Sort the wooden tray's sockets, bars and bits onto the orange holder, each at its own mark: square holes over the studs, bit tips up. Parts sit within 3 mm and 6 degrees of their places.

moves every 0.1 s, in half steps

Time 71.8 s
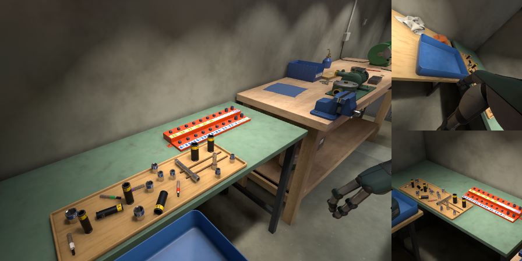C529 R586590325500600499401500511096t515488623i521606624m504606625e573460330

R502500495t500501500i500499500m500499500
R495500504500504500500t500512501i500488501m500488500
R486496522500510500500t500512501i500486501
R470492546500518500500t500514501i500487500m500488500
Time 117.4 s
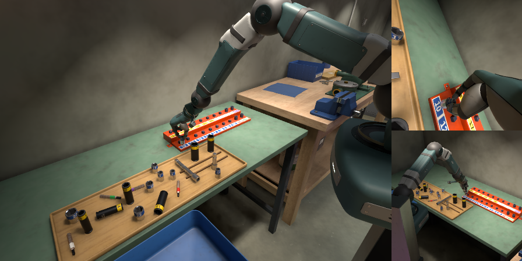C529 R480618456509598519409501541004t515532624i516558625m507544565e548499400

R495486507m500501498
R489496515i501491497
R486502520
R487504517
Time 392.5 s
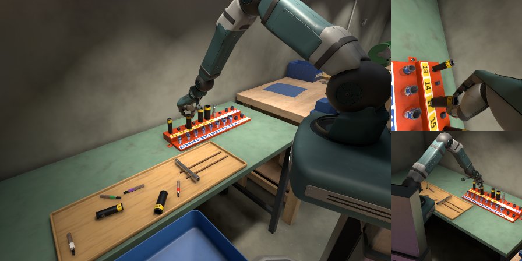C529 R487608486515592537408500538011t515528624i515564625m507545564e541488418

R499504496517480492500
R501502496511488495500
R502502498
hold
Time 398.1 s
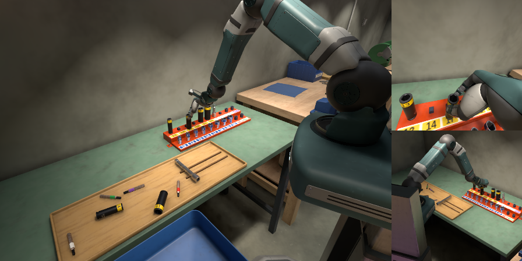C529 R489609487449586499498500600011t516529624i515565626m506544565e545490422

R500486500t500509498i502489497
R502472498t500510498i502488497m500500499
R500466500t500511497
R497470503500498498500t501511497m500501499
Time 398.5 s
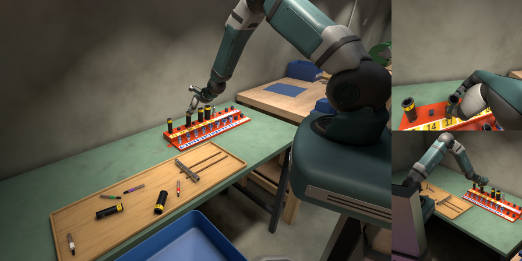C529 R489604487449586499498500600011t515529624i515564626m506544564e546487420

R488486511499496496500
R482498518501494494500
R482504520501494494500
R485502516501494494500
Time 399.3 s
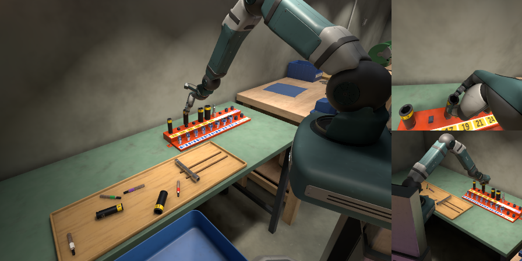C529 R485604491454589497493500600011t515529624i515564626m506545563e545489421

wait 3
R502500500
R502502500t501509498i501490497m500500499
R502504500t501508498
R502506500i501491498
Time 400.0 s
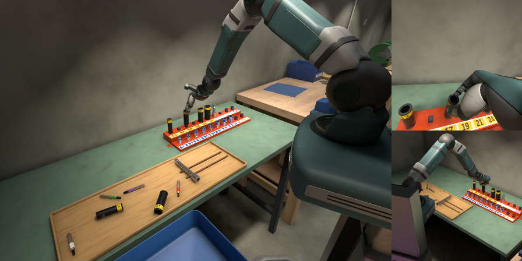C529 R485604491454589497493500600011t515529624i515564626m506545563e545489421

R500508500t501508498m500500501
R500508500i501492498
R500506498
R497504497t500507498
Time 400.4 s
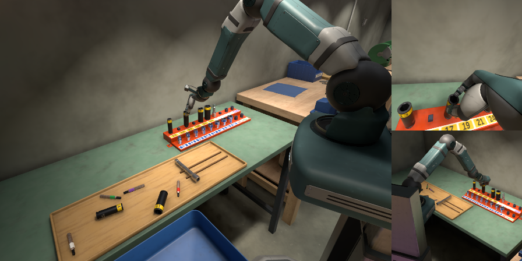C529 R485606491454589497493500600011t515528624i515564626m506545563e545490421

hold
hold
hold
hold
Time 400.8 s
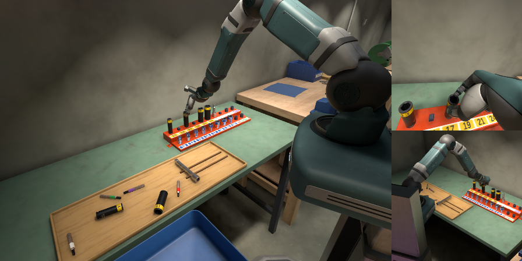C529 R485606491454589497493500600012t514528624i515564626m506545563e545490421

hold
R500504500t502510498i502490498
R500508502i502490497
R500510502
R500508500
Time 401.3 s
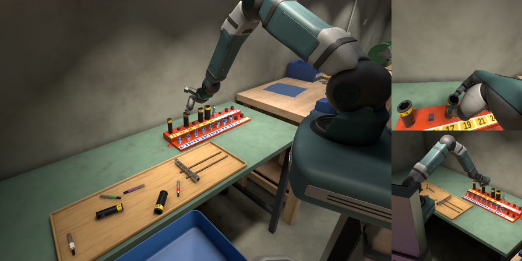C529 R485608491454589497493500600011t515528624i516564626m506545563e544491422

hold
hold
R500500500
hold
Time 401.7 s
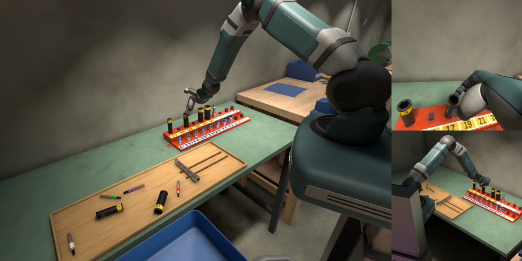C529 R485608491454589497493500600011t515528624i516564626m506545563e544492422

hold
Rt501508498i501493498m500500499
Rt500503499i500498499m500500499
Rt500499500i500501500m500500501
Rt500496500i500503500m500500501
Rt500495500i500504500
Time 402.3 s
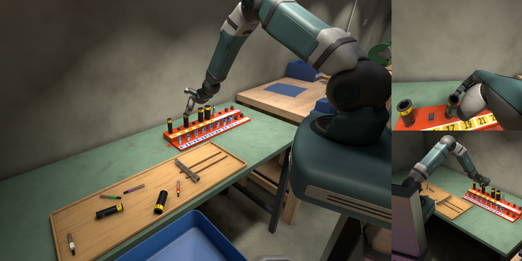C529 R485608491454589497493500600014t515527624i515566626m506545564e544492422

Rt500490500i500510500m500499505
Rt500493500i500508500m500498507
Rt500496500i500505500m500499507
Rm500500505
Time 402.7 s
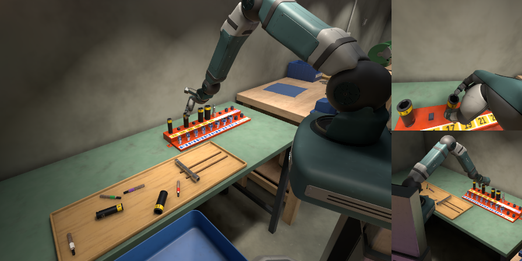C529 R485608491454589497493500600026t515519624i515575626m506543570e544492422

Rm500500504
hold
hold
R500498500
R500480500
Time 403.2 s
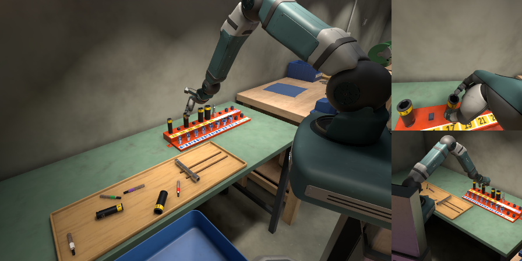C529 R485608491454589497493500600026t515518624i515575626m506543574e544492422

R499462496
R498452480502496498500
R493456461501490496500
R489470443503486493500
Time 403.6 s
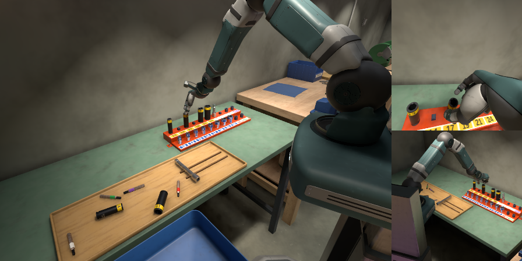C529 R484601488455589496491499600026t515518624i515575626m506543574e546485418

R489486433502482491500
R488498429504480491500
R486502429504480491500
R485506425502480491500
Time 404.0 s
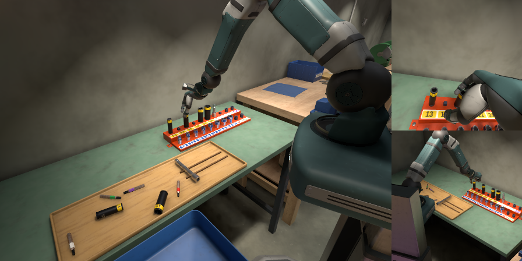C529 R482598473462592493476498597026t515518624i515575626m506543574e545479411

R485508425502480491500
R484510418504476491500
R481512408506472490500
R481514398506470488500
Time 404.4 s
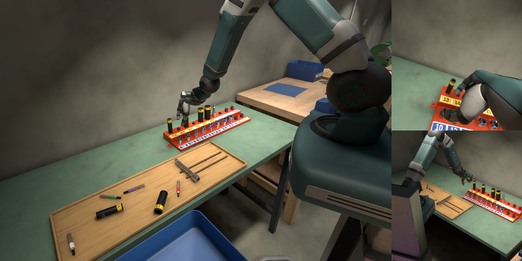C529 R480600456469595490459496591026t515518624i515575626m506543574e542476405

R482514391506468488500
R480514390506466488500
R480516390506464490500
R480516390508464490500
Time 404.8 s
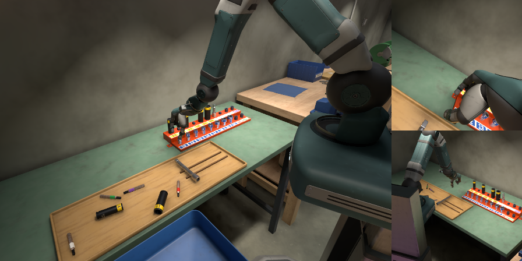C529 R477604433480597489438496578026t515518624i515575626m506543574e538474397

R480514392508464490500
R480512394506464490500
R481512396507464492500
R482514402507466492500
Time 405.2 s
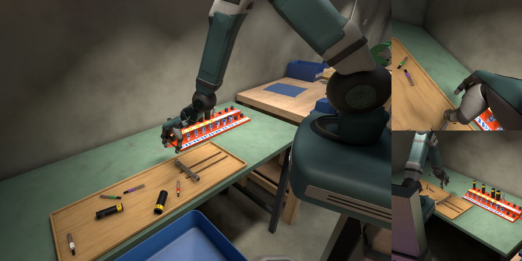C529 R474607412489599491419497559026t515518624i515575626m506543574e534474389

R484512409507468494500
R486512417507470494500
R486512421505472495500
R487514425505474495500
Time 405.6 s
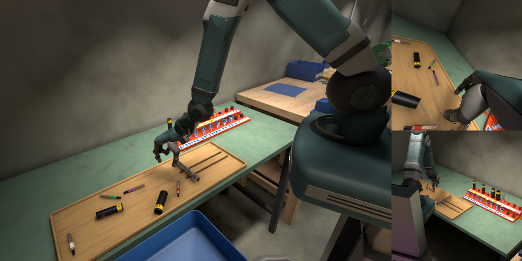C529 R471609395496600494408498539026t515518624i515575626m506543574e530475381

R489516425505474497500
R489522425505472497500
R490528428505474497500
R491534441505478497500
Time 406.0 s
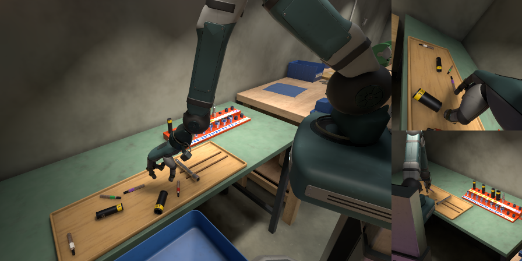C529 R469614380499600498402499521026t515518624i515575626m506543574e525478374

R492540455503484497500
R496534474502492500500
R498524490
R499512496
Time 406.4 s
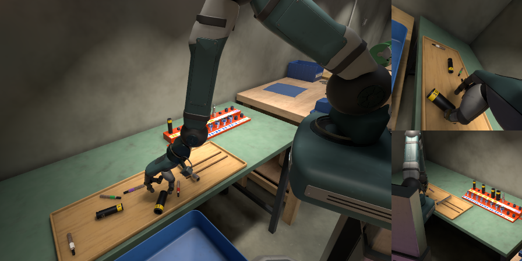C529 R468621375500600500401500513026t515518624i515575626m506543574e520483372

R500504498500500500500
hold
hold
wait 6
R502508489500498500500t500501500i500499500
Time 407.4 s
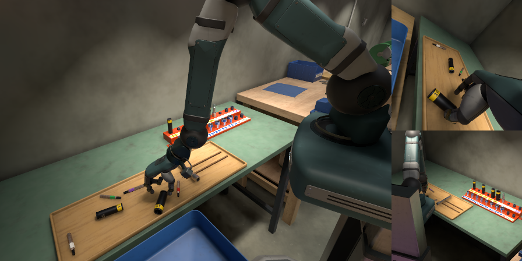C529 R468621374500600500401500513026t515518624i515575626m506543574e519484371

R500516482500496500500
R498526484500496500500
R501530494
R502528500
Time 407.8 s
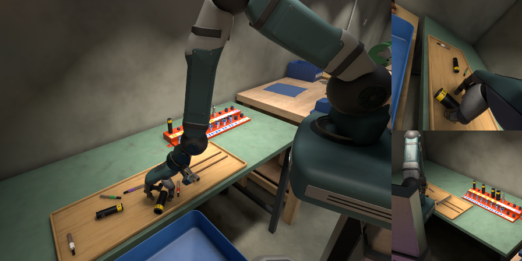C529 R468626372500600500401500511025t515519624i515574626m506543574e516488370

R500520500
hold
hold
hold
Rt500505500i500494500
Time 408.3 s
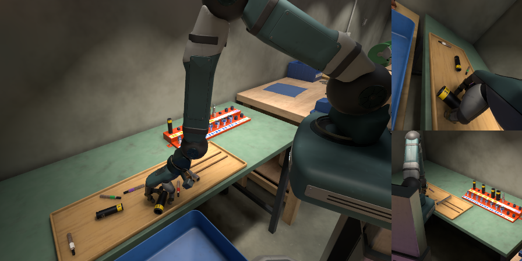C529 R468629372500600500401500511025t515519624i515574626m506543574e515490370

R500502500
Ri500494500
Rt500504500i500494500
Rt500504500i500494500
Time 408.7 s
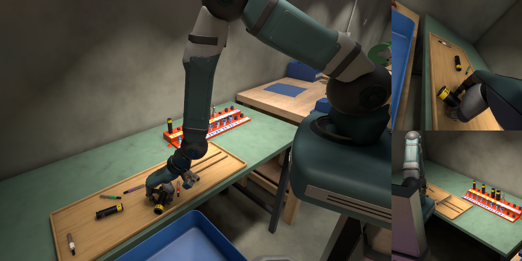C529 R468629372500600500401500511016t515524624i516567626m506543574e515490370

Rt500504500i500494500
Rt500500499i500497499
Rt500504499i500494498m500500499
Rt500508498i501491497m500500497
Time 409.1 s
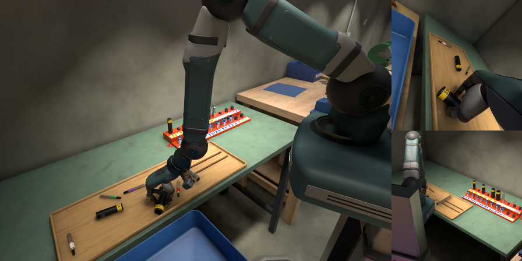C529 R468629372500600500401500511013t515525624i515564625m507543574e515490370

hold
Rm500500497
Rm500500497
Rm500500497
Rm500500497
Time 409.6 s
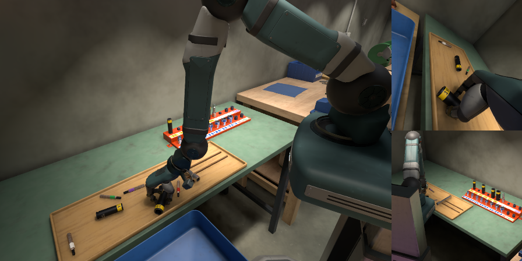C529 R468629372500600500401500511013t515526624i515564625m507544568e515490370

hold
Rm500500497
R498498502
R495498505500502500500t500507499i501493499m500500497
R493498508i501494499m500501498
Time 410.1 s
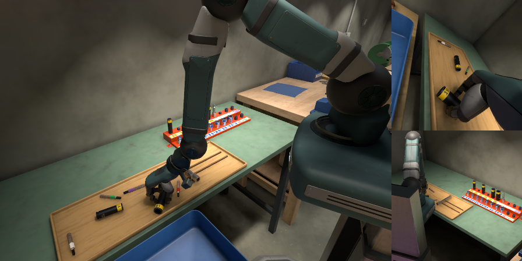C529 R468629372500600500401500511013t515526624i515564626m507544565e515490371

R493498508t501506499
R491500506m500501500
R491500506500502500500
R493498508t500506499
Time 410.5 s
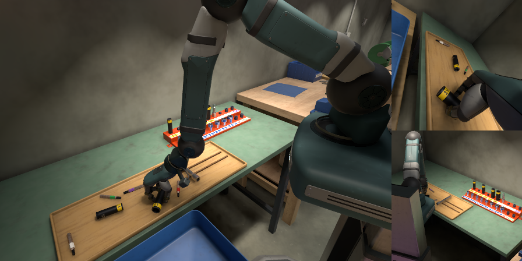C529 R466629374500600500401500512014t515526624i515564626m507545564e515491371

R493498508m500500501
R493500506500502500500
R493500506
hold
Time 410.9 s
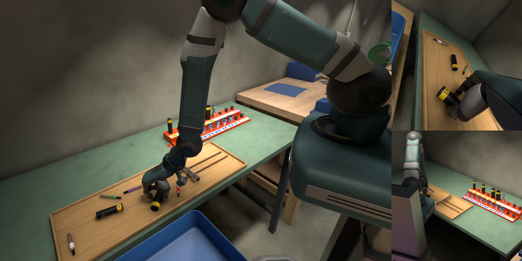C529 R465629375500600500401500513014t515525624i515564626m507545565e515491372

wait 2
Rt500503499i500497499
Rt500499500i500499500
Rt500498500i500502500
Rt500496500i500504500
Rt500491500i500512500m500500502
Rt500494500i500510500
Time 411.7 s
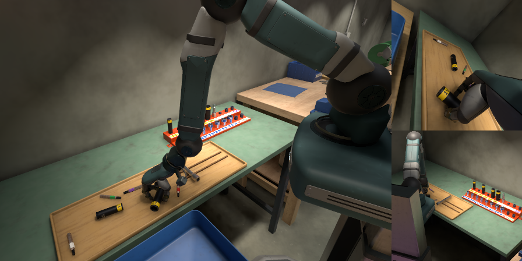C529 R465629375500600500401500513025t515519625i515572626m507545566e514491372

Rt500498500m499500506
Ri500501500m499500506
Rm500499505
Rm500499503
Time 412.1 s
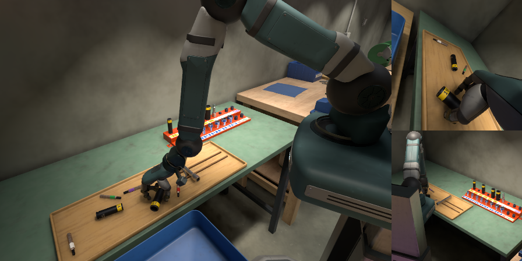C529 R465629375500600500401500513026t515518624i515575626m506544573e514491372

Rm500500502
Rm500500502
R500492500m500500501
R500478500
R500466502
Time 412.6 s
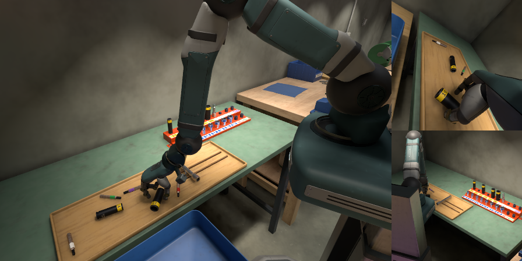C529 R464626375500600500401500513026t515518624i515575626m506544574e516489372

R501458504498502500500
R502466508498506500500
R501480512496508501500
R501496512496508501500
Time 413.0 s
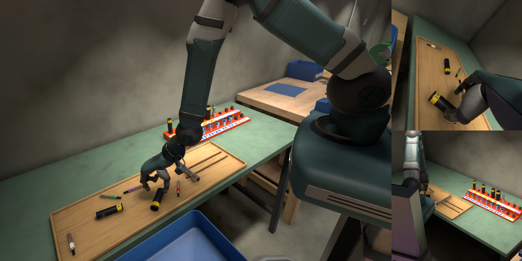C529 R465620377500600498402500517026t515518624i515575626m506544574e520484372

R502506508
R501510504
R500506502500502500500
hold
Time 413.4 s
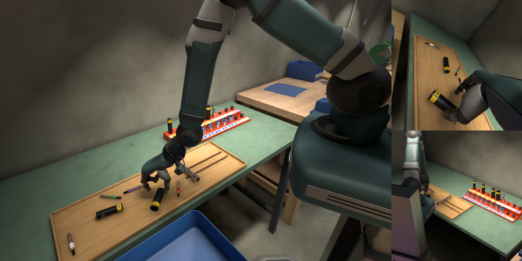C529 R465622377499600497402500519026t515518624i515575626m506544574e519485373

R500500500500500500500
hold
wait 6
R499500486498498500500t500501500i500499500
R498502472498496500500
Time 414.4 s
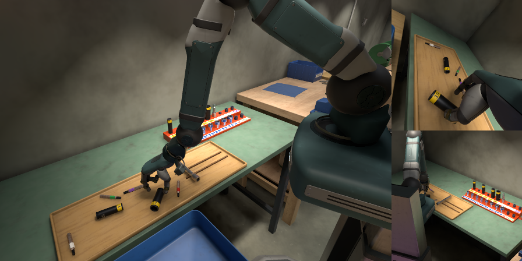C529 R465622376499600497402500519026t515519624i515575626m506544574e519485372

R498504466498494500500
R497504468
R497508470498496500500
R498512474498496500500
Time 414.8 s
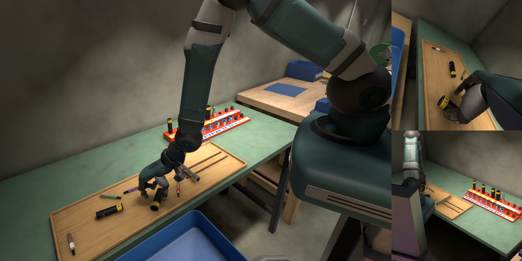C529 R464623370499600496401500515025t515519624i515575626m506544574e518486369

R498520482
R498526492
R502526498
R502518500
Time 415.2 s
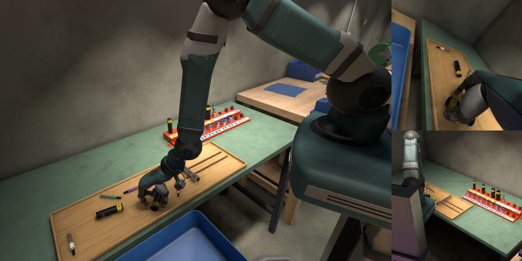C529 R464628367499600495401500514025t515519624i515575626m506544574e515490368

R500510500
hold
hold
hold
Rt500505500i500493500
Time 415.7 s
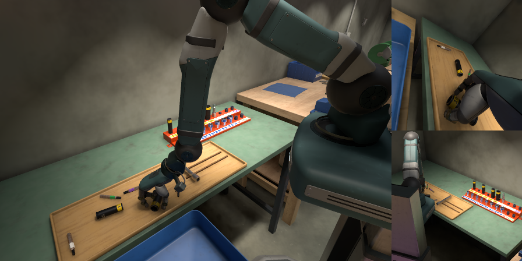C529 R464629367499600495401500514025t515519624i515575626m506544574e514491368

hold
Rt500505500i500493499
Rt500505500i500493499
Rt500504500i500494500
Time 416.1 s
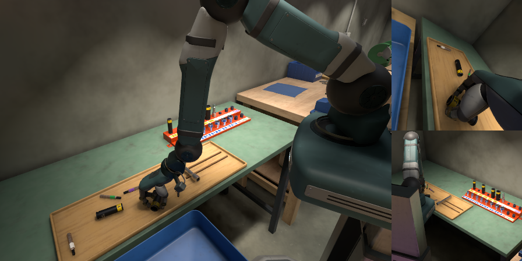C529 R464629367499600495401500514015t515525625i515566625m506544574e514491368

Rt500505500i500498500
Rt500503499i500498499
Rt501507498i501494498m500500498
Rt500510497i501490497m500500497
Rm500500497
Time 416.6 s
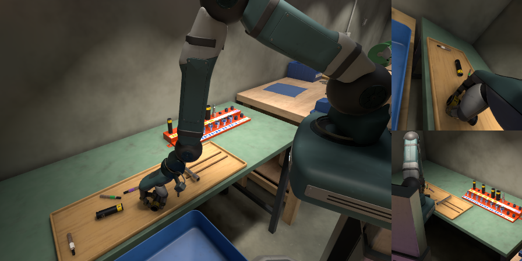C529 R464629367499600495401500514012t515527624i515565625m506544572e514491368

Ri501490497m500500497
Rm500500497
Rm500500497
Rt501510498m500500497
hold
R500492502502498500500m500500497
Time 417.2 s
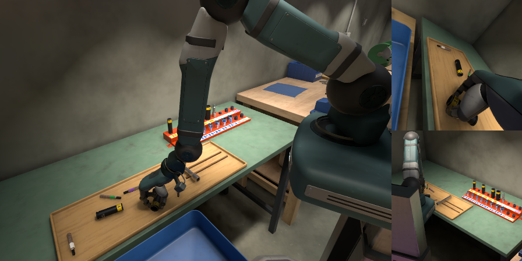C529 R464629367499600495401500514012t515527624i515564625m506544567e514491368

R501480506506494499500
R502472510508490500500m500500497
R503472512510486500500
R503474512514484499500
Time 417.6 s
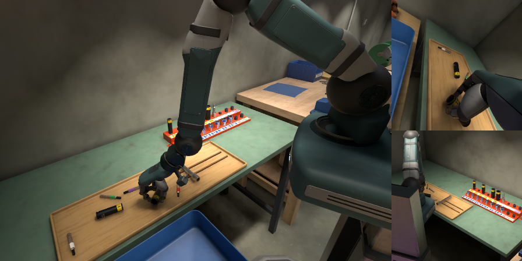C529 R464624369500600502400500506012t516527624i515564625m507544564e517487368

R503478512514482499500m500501499
R502482510514482499500
R502486510515482501500
R502488510515482503500
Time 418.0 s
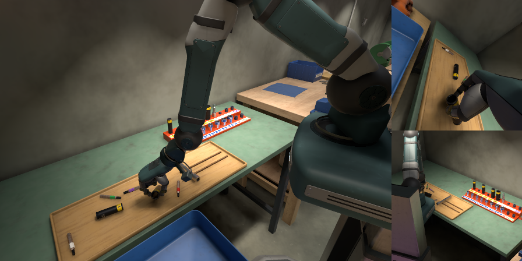C529 R464620372498599513400499493013t516527624i515564625m507545563e519484369

R504490507515482503500
R504492507515482501500
R502492508515482501500
R502492508515484503500
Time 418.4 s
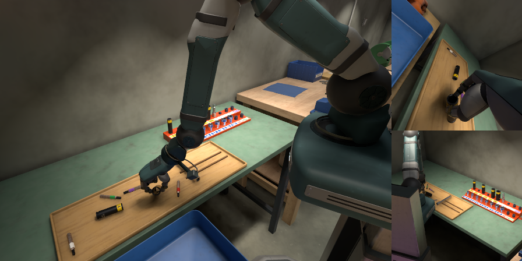C529 R465619374495597523402500480013t516527624i515564625m507545563e520482369

R504492507515484505500
R504494507515484505500
R503494505516484507500
R503496505516484509500
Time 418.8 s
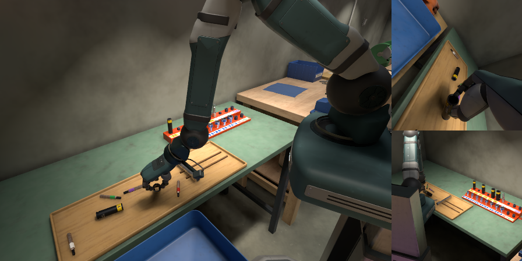C529 R465617375487594532405498468013t516527624i515564625m507545563e521482369

R505498505516484509500
R505500505516486509500
R503498503516486509500
R503498503516486509500
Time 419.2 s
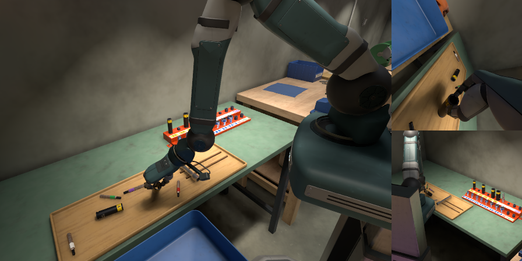C529 R466617376477588541410497457013t516527624i515564625m507545563e520483369

R505500505516486509500
R505500505516486509500t499510498
R503500505516486509500
R503498505516488509500
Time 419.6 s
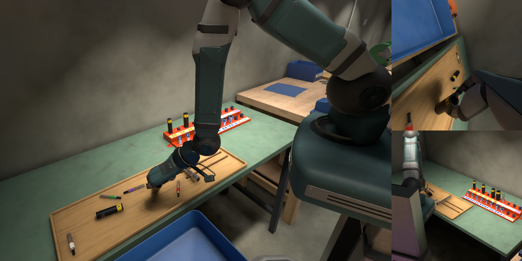C529 R466616378467581548415497448013t515527624i515564625m507545563e518485369

R505500505517488511500
R506500507519488510500
R504500507518488508500
R503492505518490508500
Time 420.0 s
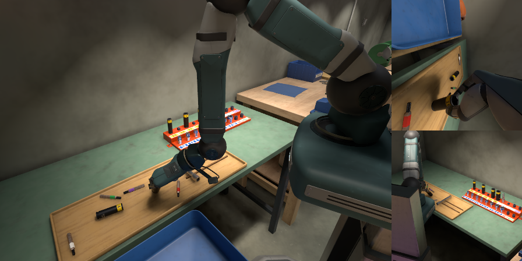C529 R466616379458572555420499440013t515527625i515564625m507545563e516487369

R503480503516490507500
R503472503512494506500
R500474502
R500482502
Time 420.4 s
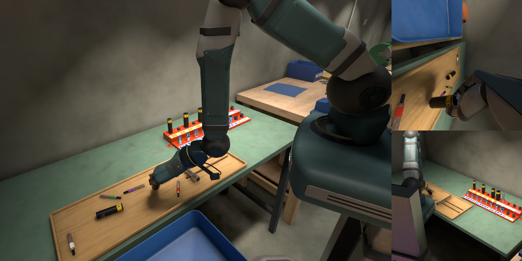C529 R466611379453567558422500437013t515527625i515564625m507545563e518485369

hold
hold
hold
R500480500
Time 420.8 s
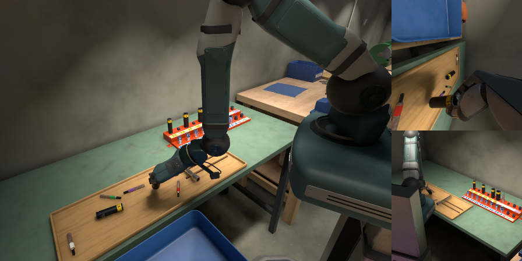C529 R466610380453567558422500437013t515527625i515564625m507545563e519484369

R501460504
R507448521498508498500
R512448543493514497500
R512454561491520498500
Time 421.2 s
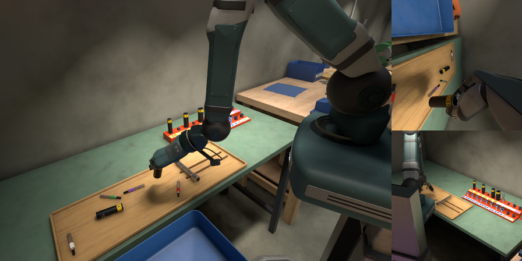C529 R468600385458569559418499442013t515527625i515564625m507545563e527475371

R514462573491524496500
R515468579491526496500
R516472582489528498500
R516474582489528498500
